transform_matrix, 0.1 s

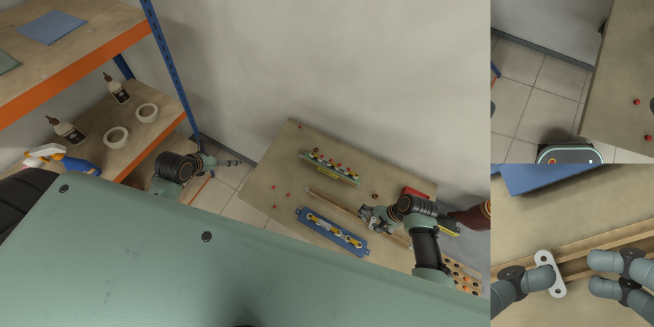R 384 -430 908, -1 0 -100, 51 86 0, 23, tips 0 -21 129, 12 19 131, -12 20 131. L 393 204 1095, 60 -17 -78, -2 -98 20, 126, tips 0 75 145, 12 -74 147, -12 -74 147. Base. Camera 112 17 1687, 44 13 -89, 29 -96 0
right matrix: -0.862 0.507 -0.006 0.384 0.507 0.862 0.004 -0.430 0.007 0.001 -1.000 0.908; gripper: 0.023; thumb: 0.000 -0.021 0.129; index: 0.012 0.019 0.131; middle: -0.012 0.020 0.131
left matrix: 0.800 -0.019 0.600 0.393 0.106 -0.980 -0.171 0.204 0.591 0.200 -0.781 1.095; gripper: 0.126; thumb: 0.000 0.075 0.145; index: 0.012 -0.074 0.147; middle: -0.012 -0.074 0.147
base: 0.000 0.000 0.000

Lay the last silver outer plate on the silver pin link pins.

right matrix: -0.934 0.357 0.004 0.392 0.357 0.934 -0.001 -0.452 -0.004 0.000 -1.000 0.900; thumb: 0.000 -0.020 0.129; middle: -0.012 0.019 0.131
left matrix: 0.799 -0.019 0.601 0.393 0.106 -0.980 -0.171 0.204 0.592 0.200 -0.781 1.095
